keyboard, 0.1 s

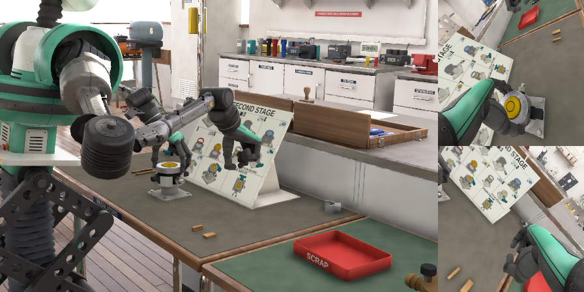R 50 387 1377, 0 100 -2, 65 1 76, 5, tips 17 32 106, 18 62 108, 7 43 74, -10 40 66, -21 39 59. L -145 451 1659, 0 100 2, -96 -1 29, 75, tips 15 -1 125, 24 -90 126, 6 -91 125, -10 -43 56, -22 -42 51. Base. Camera 545, 0 23 97, 100 -1 0

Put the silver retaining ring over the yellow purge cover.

L> e7 x14
